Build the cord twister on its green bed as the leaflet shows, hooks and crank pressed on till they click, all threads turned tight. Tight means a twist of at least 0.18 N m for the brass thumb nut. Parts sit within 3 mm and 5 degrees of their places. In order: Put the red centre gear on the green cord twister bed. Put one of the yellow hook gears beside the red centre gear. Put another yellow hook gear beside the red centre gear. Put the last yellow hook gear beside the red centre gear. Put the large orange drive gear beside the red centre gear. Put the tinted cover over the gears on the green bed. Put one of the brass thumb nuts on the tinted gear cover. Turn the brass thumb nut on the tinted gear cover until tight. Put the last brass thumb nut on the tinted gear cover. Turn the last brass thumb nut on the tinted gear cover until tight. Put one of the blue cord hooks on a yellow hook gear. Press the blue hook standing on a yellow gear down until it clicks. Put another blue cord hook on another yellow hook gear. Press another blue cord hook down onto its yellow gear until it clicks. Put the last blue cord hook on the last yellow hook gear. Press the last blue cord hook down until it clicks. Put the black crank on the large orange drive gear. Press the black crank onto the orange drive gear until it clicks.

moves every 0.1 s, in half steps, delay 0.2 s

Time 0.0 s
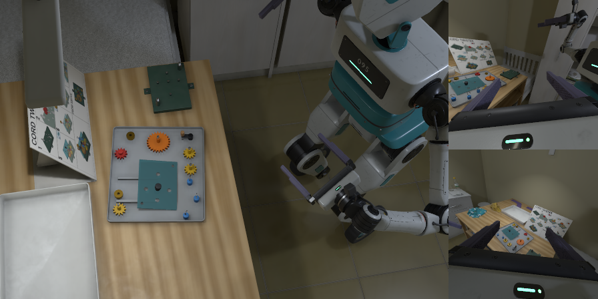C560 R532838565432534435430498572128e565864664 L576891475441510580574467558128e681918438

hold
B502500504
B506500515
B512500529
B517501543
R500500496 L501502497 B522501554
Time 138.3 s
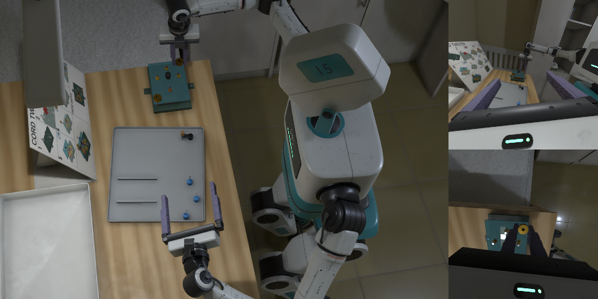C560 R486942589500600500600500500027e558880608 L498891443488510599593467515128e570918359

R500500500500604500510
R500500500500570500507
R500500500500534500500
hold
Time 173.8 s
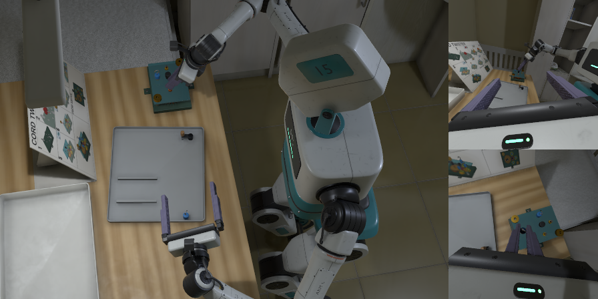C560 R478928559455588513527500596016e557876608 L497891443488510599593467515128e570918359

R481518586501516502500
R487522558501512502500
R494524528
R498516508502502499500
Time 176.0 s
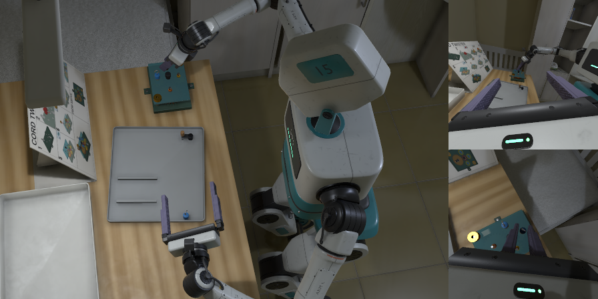C560 R473940585458588520542499591028e565876611 L498891443488510599593467515128e570918359

R499492498497492495500
R501486497495482489500
R502488499495476484500
R501494497494474483500
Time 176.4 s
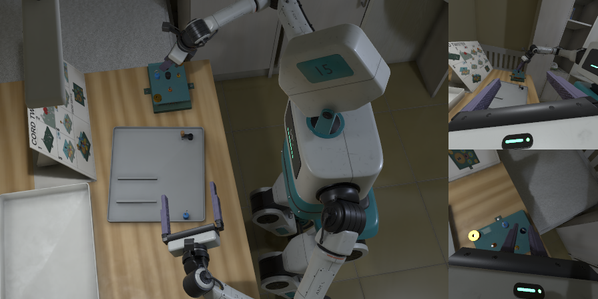C560 R473939584459590517538500592028e565876611 L498891443488510599593467515128e570918359

R501496497495474482500
R502498496495472482500
R502500496497472481500
R502498499498472482500e473496491
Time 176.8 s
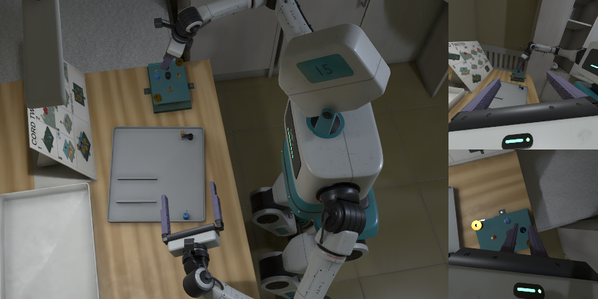C560 R473938584470595506519500598028e563876610 L498891443488510599593467515128e570918359

R502498499500472481500
R503500501500474481500
R503502501501474480500
R504500502503474482500
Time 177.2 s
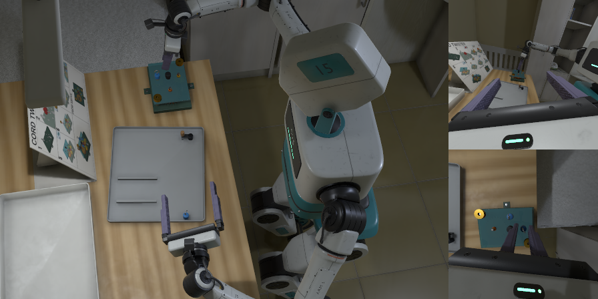C560 R474937583483599500497500600028e557875608 L498891443488510599593467515128e571918359

R504500502504474483500
R503500501505478485500
R500500500504488491500
hold
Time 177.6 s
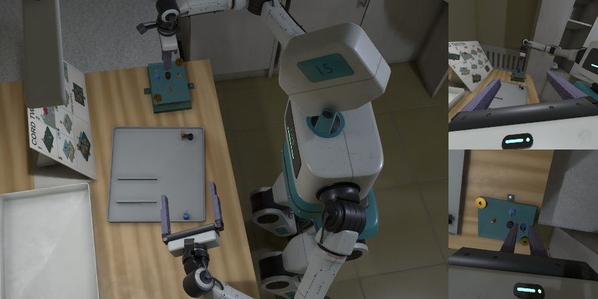C560 R475937584497600499478500597028e550876605 L498891443488510599593467515128e571918359

R501500502500500500500
R501500502500500500481
hold
hold
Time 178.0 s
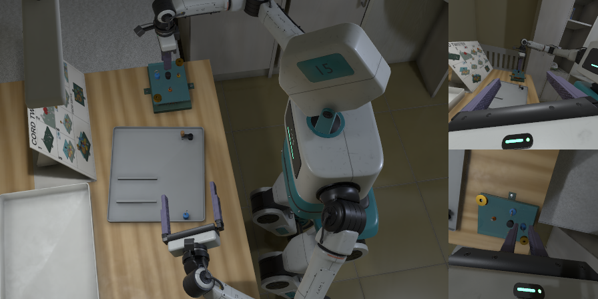C560 R475937584500600500474500597028e547877603 L498891443488510599593467515128e571918359

hold
R500502500
R500508500
R500512500
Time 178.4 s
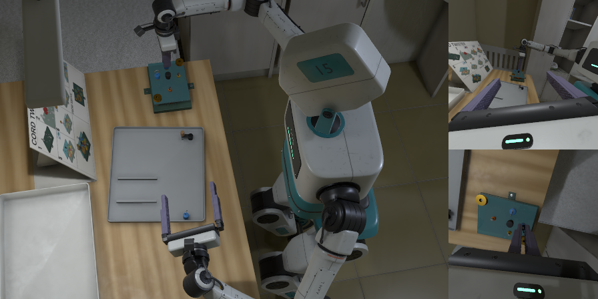C560 R475938584500600500474500597008e547877603 L498891443488510599593467515128e571918359

R500508500
R500508500
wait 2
R500514500
R500522500
R500528500
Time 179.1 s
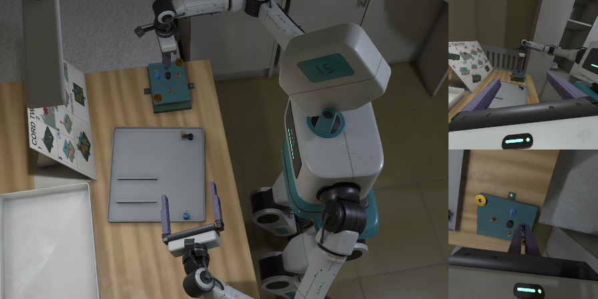C560 R475938584500600500474500597008e547877603 L498891442488510599593467515128e571918359

R501534502
R500540500
R500546500
hold
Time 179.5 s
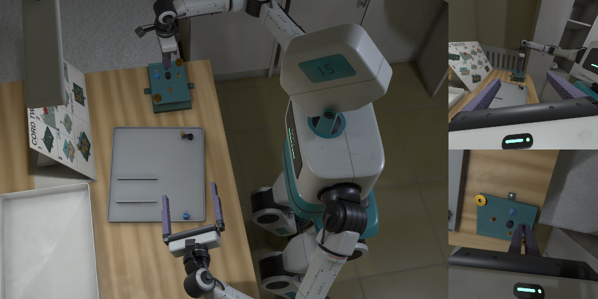C560 R475939584499600500475500597008e547877603 L498891442488510599593467515128e571918359

hold
R501536502
R501524502
R500514500
R500506500
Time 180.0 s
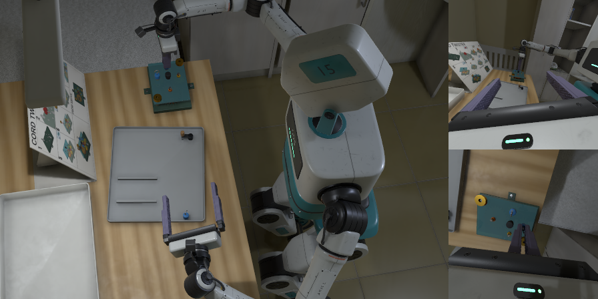C560 R475939584499600500475500597008e547877603 L498891442488510599593467515128e571918359

R500504500
hold
hold
R500486500
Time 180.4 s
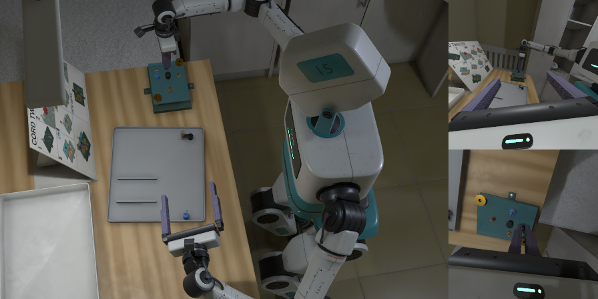C560 R475939584500600500474500597008e547877603 L498891443488510599593467515128e571918359

R501468497
R501458480499494503500
R506462458497488507500
R510472430496480509500
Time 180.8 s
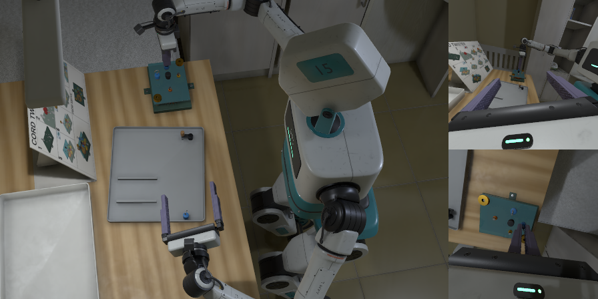C560 R475934583500600500474500597008e547876603 L498891443488510599593467515128e571918359

R512484407495476510526
R512492397493472512500
R515498398493472512500e492500495
R515500398493472512500e488500493
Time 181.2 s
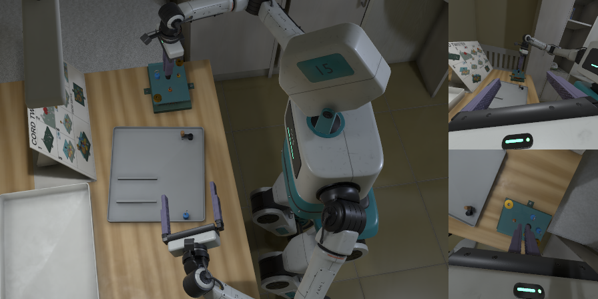C560 R477929566492600497459500591008e547875604 L498891443488510599593467515128e571918359

R514500396490472511500e485502491
R515500393490472511500
R516500395490472511500
R516500395489470509500
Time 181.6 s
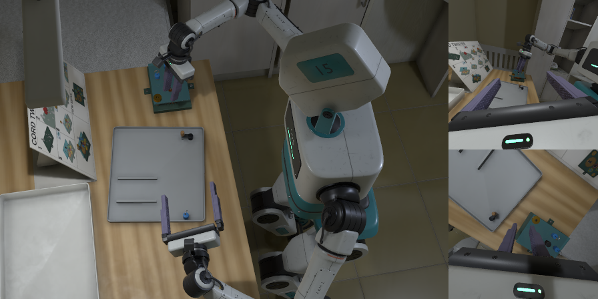C560 R480928543485598489440499580034e545876602 L498891443488510599593467515128e571918359

R516500395488470508500
R516498395488472508500
R516498395489472509500
R519498395488472508500e462508463
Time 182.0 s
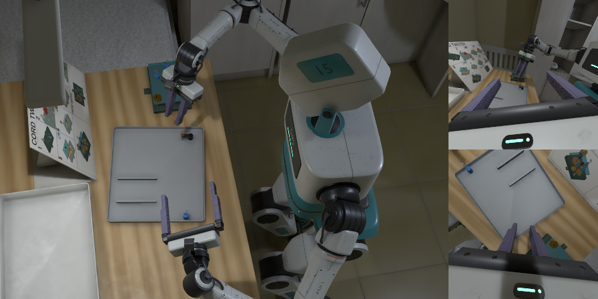C560 R484928520482596478424500564034e538878597 L498891443488510599593467515128e570918359

R519498395487472506500e462510460
R519500395485472507500e464510459
R520502394485472507500
R520502394487472506500
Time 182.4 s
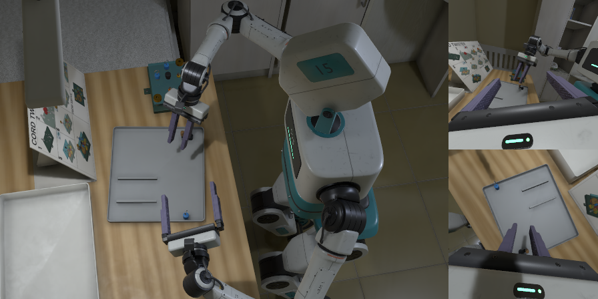C560 R487928496482592466411500546034e529880588 L498891443488510599593467515128e571918359

R519504395486472504500
R519510395486472504500
R519516400486472504500
R519528412487474501500
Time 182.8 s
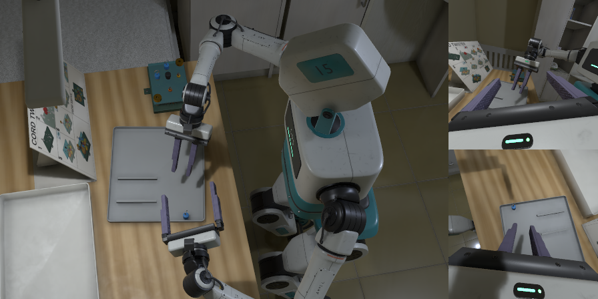C560 R492929473487588454403500526034e520884577 L498891443488510599593467515128e570918359

R514536429487478501500
R508538457491484501500
R504532483494490502500
R502518496
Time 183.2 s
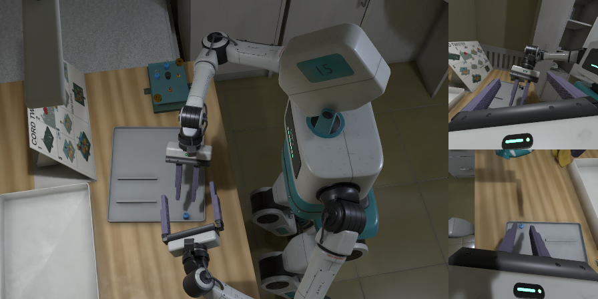C560 R495935455496583444400500508034e516891565 L498891443488510599593467515128e571918359

hold
hold
hold
R499510491
R498520482
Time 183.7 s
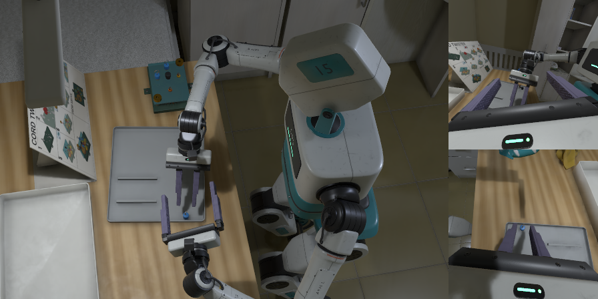C560 R496939454497582443400500505034e516894564 L498891443488510599593467515128e571918359

R499532477
R500538478
R500536486
R498530494
